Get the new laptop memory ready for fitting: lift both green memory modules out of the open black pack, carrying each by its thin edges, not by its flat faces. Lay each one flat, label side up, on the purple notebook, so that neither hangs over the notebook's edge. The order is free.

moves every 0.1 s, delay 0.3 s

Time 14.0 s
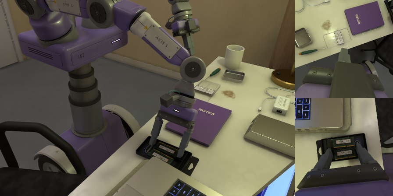C533 R511624375471586459413494550075e470541434 L541594473522586455411500455000e504483537

hold
R499502500500500500497
hold
R499502500501500501497
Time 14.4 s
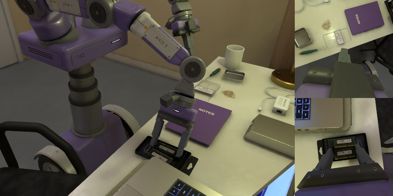C533 R511624375471586459413494550069e470541434 L541594473522586455411499455000e504483537

hold
R499499500500500500500
R499496500
R500491500
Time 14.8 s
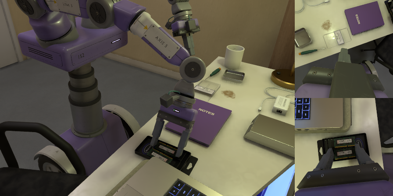C533 R511624375471586459413494550067e470541434 L541594473522586455411500455000e504483537

R500488500
R500491500
hold
hold
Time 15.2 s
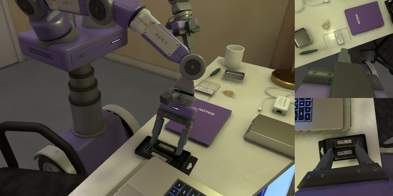C533 R510621375471586459413494550067e470539434 L541594472522587455411499455000e504483537

hold
R506493507500497500500
R512486515500495499500
R520485525499494499500
R525490533499494499500
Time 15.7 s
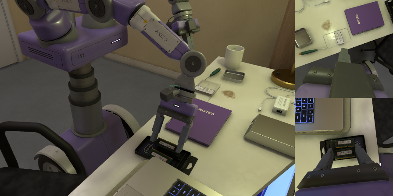C533 R510620375471586459413494550067e469537434 L541594472522587455411499455000e504483537

R528495537500494499500
R528498537500493499500
R528501537500493498500
R528503537500494498500
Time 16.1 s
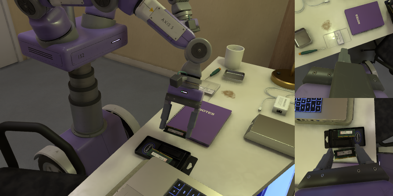C533 R519614385476586456409496542067e472531440 L541594472522587455411500455000e504483537

R526506533499494499500
R522510529499494499500
R515512520500495499500
R510513512500496499500
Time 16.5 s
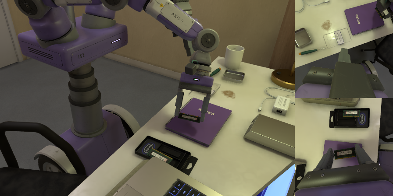C533 R532614401482587454405498533067e477532449 L541594473522587455411500455000e504483537

R505512505
R501509501
R500506499
R500504499
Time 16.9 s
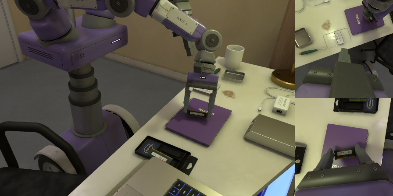C533 R539619411487587452403499525067e480539455 L541594473522587455411500455000e504483537

R500503500
hold
hold
R500502500500499500508
